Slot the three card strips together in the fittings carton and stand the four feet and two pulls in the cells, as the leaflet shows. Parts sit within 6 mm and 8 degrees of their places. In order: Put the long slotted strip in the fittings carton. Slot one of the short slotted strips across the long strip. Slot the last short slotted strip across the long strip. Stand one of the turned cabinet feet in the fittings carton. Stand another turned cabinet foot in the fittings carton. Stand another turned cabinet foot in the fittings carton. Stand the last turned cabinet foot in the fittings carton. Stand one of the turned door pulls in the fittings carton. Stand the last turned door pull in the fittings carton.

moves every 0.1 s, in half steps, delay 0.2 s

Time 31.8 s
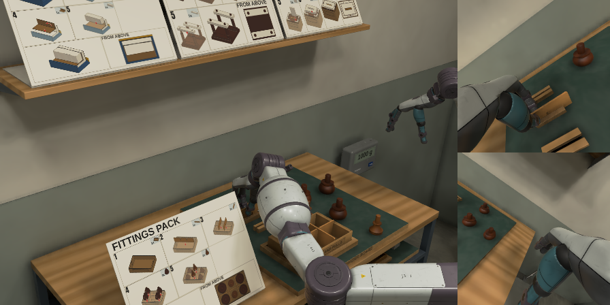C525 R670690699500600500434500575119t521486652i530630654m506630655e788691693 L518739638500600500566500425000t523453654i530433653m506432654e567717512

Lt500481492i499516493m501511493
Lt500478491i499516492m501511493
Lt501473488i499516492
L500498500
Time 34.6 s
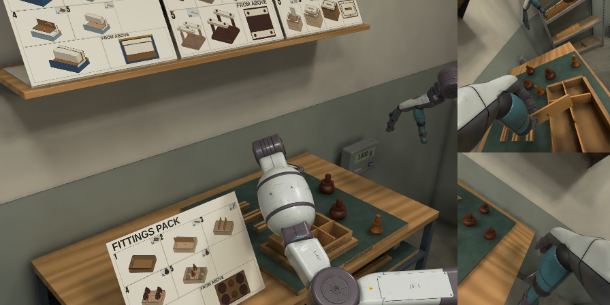C525 R670690699500600500434500575119t521486652i530630654m506630655e788691693 L550714609499600501451500413000t521455652i529437652m506436652e567713497

L532524472498532497500
L523530481497526500500
L512526489497518500500
L505518496499510498500
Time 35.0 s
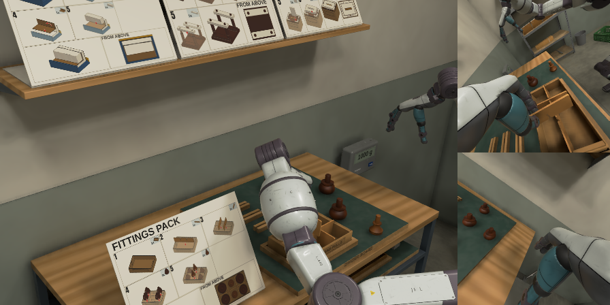C525 R670690699500600500434500575119t521486652i530630654m506630655e788691693 L557718603499600501431500428000t521455652i529437652m506436652e568714494

L500510500499506498500
hold
hold
hold
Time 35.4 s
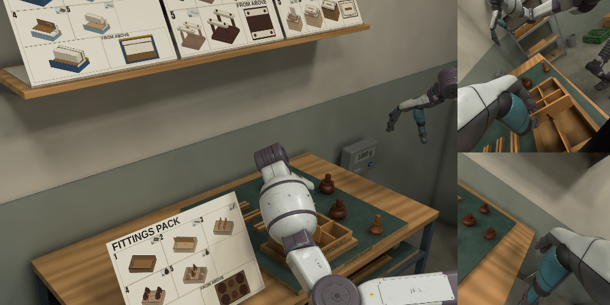C525 R670690699500600500434500575119t521486652i530630654m506630655e788691693 L558721602499600500425499433000t521455652i529437652m506436652e568716494

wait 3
L502502499504498502500
L505504496507496502500
L505504496508496504500
L504506495508496504500
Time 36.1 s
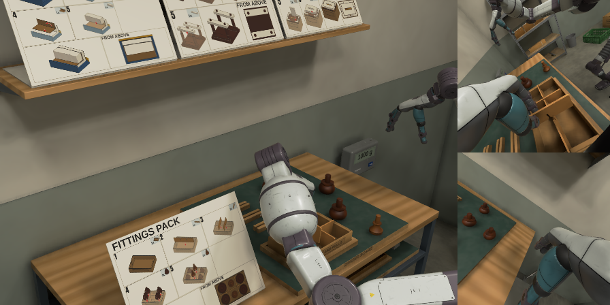C525 R670690699500600500434500575119t521486652i530630654m506630655e788691693 L558721602499600501426500433000t521455652i529437652m506436652e568716493

L503514498507498502500
L503522498504500502500
L502520496
L502512496
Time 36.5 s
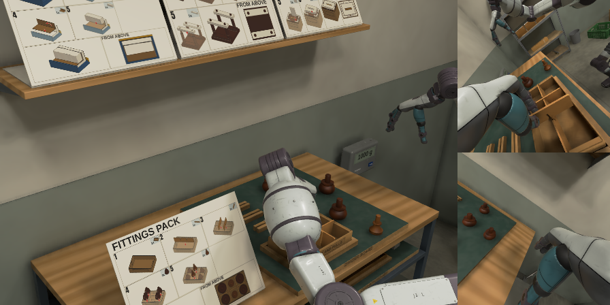C525 R670690699500600500434500575119t521486652i530630654m506630655e788691693 L559723601496600506427501431000t521455652i529437652m506436652e569717488

L502508499496500495500
L500512503492500493500
L495518506491500492500
L495520506492500493500
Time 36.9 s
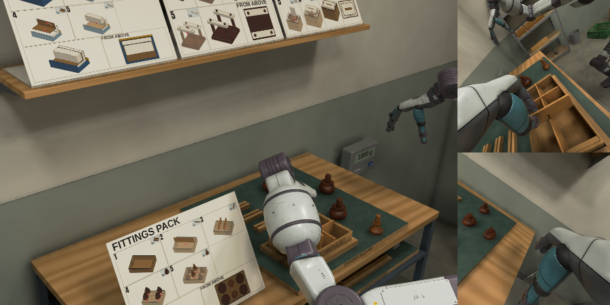C525 R670690699500600500434500575119t521486652i530630654m506630655e788691693 L560726601498600505427502431000t521455652i529437652m506436652e569719487

L496522505494500495500
L497524502
L498528501e501502494
L500530500
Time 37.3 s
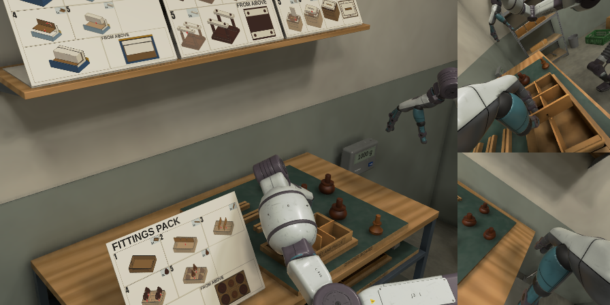C525 R670690699500600500434500575119t521486652i530630654m506630655e788691693 L559731602502600500427501431000t521455652i529437652m506436652e569721491

L500528500500500500500
L500524500
L500516500
L500510500
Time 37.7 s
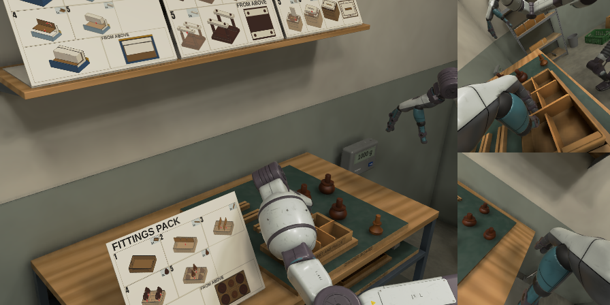C525 R670690699500600500434500575119t521486652i530630654m506630655e788691693 L559737602502600499427501431000t521455652i529437652m506436652e569722489

hold
hold
hold
R490502497t500503501i500497501m500497500 Lt501487496i500501500m500499500
R478506494500498500500t500506501i500493501m500493500 Lt500499500i500501500m500501500
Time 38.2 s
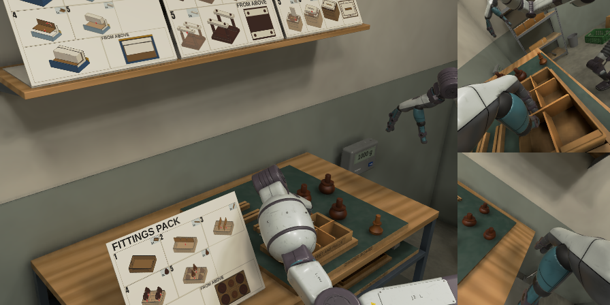C525 R670690699500600500434500575119t521486652i530630654m506630655e788691693 L559739602502600499427501431000t521455652i529437652m506436652e569722489

R456512488500496500500t500509501i500491501m500490500 Lt500501500i500500499m500500499
R437518482500494500500t500510500i500491500m500489500 L498498501t500501500i500501499m500501499
R417522479500492500500t500510500i500491500m500490500 L498490501t500500499i500500499m500499500
R405524475501492502500t500511500i500490500m500490500 L500478500t500501499i500499500
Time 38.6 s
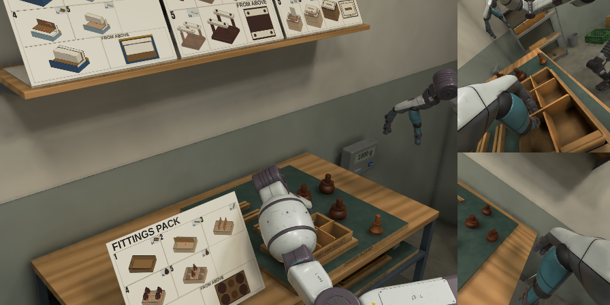C525 R661692697500600500432500573102t522496653i530619655m506620654e781691694 L559738602502600499427501431002t521457653i530435652m506434652e569722489

R400526472501490502500t500511500i500490500m500490500 L500458500t500504499i500495500m500494500
R400526472501490502500t500511500i500490500m500489500 L498440497500496500500t500509501i500487502m500488501
R401528473501490502500t500511500i500490500m500489500 L487426489500488500500t500511501i500484502m500485501
R400528472502490503500t500511500i500489500m500489500 L472422478500480500500i500488502m500488501e497464490
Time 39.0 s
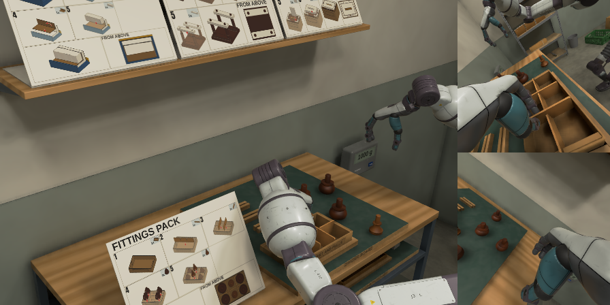C525 R644696692500600500428500569079t522508653i530607655m506608654e768692695 L559732602502600499427501431008t521460652i530432652m506430653e569721490

R399526470502488503500t500510500i500489500m500489500 L455420466500474500500t501503501i500494501e499460478
R400526469501488502500t500509500i500489500m500489500 L445422456500470500500e499462476
R400528472501488502500t500509500i500494500m500494500 L440426452498468501500i500499500e503468470
R401528473502488503500t500508500i500494500m500495500 L437428452500466503500i500499500e503464470
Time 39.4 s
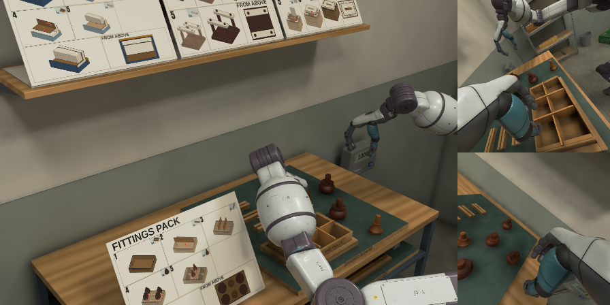C525 R620703685499600501422499563048t521523653i530592655m506592655e745693693 L550714595503600500441501419032t521469654i530417655m506416654e568712487

R401528473502488503500t500502500i500496500m500496500 L436430450500464503500
R401532473501490504500t500499500i500498500m500499500 L437432447500464503500
R400532472501490504500t500505499i500495499m500498499 L435434448500464503500
R403534472501490502500t500501500i500499500m500499500 L432434448500464503500
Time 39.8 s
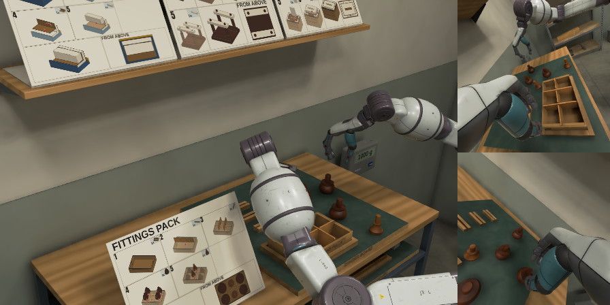C525 R602708680499600501418498557037t521529653i530586655m506586655e732694690 L539701586502600500461500408032t522468654i530416655m506416654e569707483

R409536475501490502500t500501500i500499500 L431436446500464503500
R419538478502492503500i500502500 L433438445500464503500
R439538485502494503500i500501500 L431440446500464503500e502466493
R458536491 L432442448500466503500e502462496
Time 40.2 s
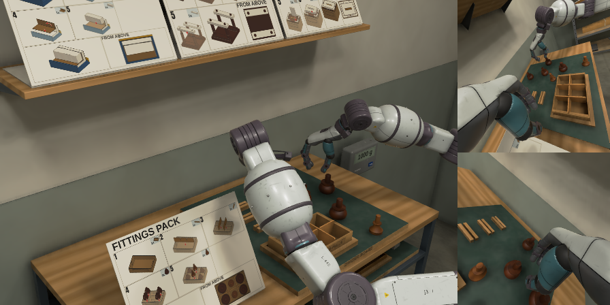C525 R582715674498600501414498551034t521530653i530584655m506586654e715696684 L524687574502600500486500401032t522468654i530416655m506416654e569701480

R480530497500498503500 L435448448500470503500
R494522499 L437458452500474503500
R500510500 L446478460498480504500
R500506500 L460496470497484502500
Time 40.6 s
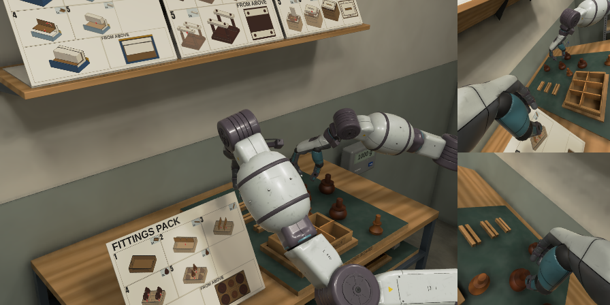C525 R574722672497600501413497548035t521530653i530585655m506586654e708700680 L510676563502600501509500400032t522468654i530416655m506416654e570694479

L476510481497490502500
L488514491500494503500
L497512500
hold
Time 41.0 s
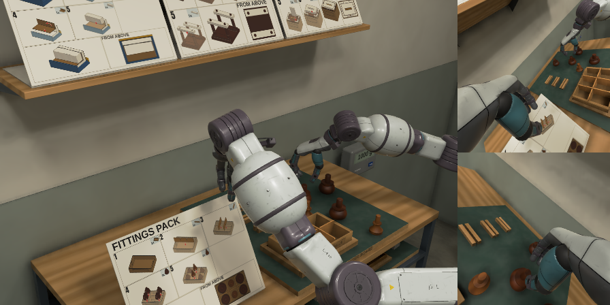C525 R574723672497600501413496548035t521530653i530585655m506586654e709701681 L503675557501600500519499402032t522468654i530416655m506416654e570692479

hold
hold
hold
hold
hold
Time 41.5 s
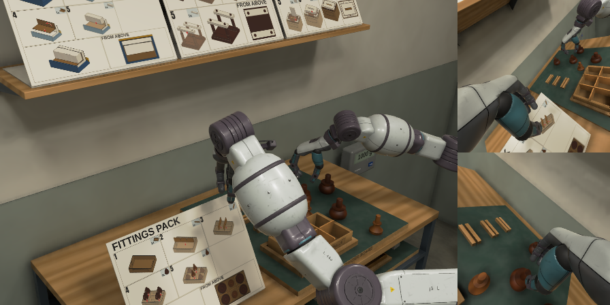C525 R574723672497600501413496548035t521530653i530585655m506586654e709701681 L503676557500600500520500402032t522468654i530416655m506416654e570693478

R497500500
hold
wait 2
R502514496t500501500i500498500m500498500
R501528492t500505500i500494500m500495500
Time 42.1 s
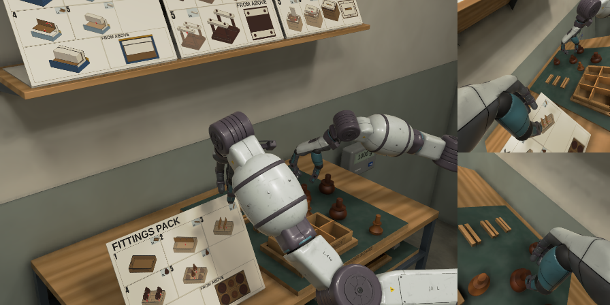C525 R574723672497600501413496548035t521530653i530585655m506586654e708701680 L503676557500600500520500402032t522468654i530416655m506416654e570693478

R500540493501500502500t500508500i500491500m500492500
R498542497t500510500i500494500m500490500
R500534500t500509500i500494500m500495500
R500522500t500503500i500495500m500495500
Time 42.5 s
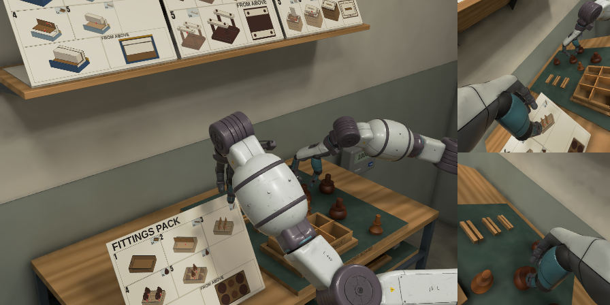C525 R574729671496600502413496548022t522536653i530578655m506579655e709704681 L503676557500600500520500402032t522468654i530416655m506416654e570693478

Rt500500499i500498499m500498499
R500504500t500505498i500496498m500497498
Rt501512496i500494497m500496497
Rt500508498i500497499m500497499
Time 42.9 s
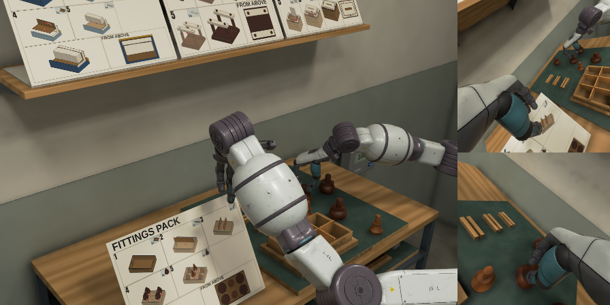C525 R574733671496600502413496548014t522539653i530573654m506575655e710706681 L503676557500600500520500402032t522468654i530416655m506416654e570693478

Rm500496499
hold
Ri500497499
R500490500
R500476500
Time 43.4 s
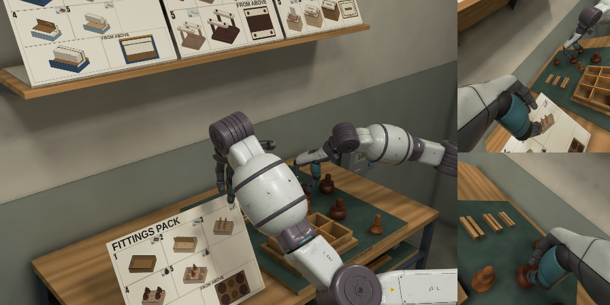C525 R574733671496600502413496548012t522541652i530572654m505575654e710706681 L503676557500600500520500402032t522468654i530416655m506416654e570693478

R498454494
R495438484
R489426461
R483424440t500509498i500496499m501494498
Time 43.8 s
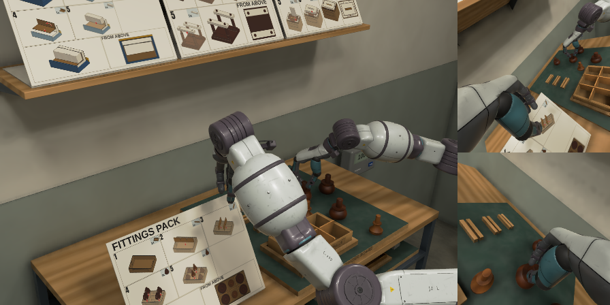C525 R574729671496600502413496548012t522541653i530572653m505575655e709704681 L503676557500600500520500402032t522468654i530416655m506416654e570693478

R476436421t500510497i500495499
R474452410t500511497
R471470402m500493497
R471482400
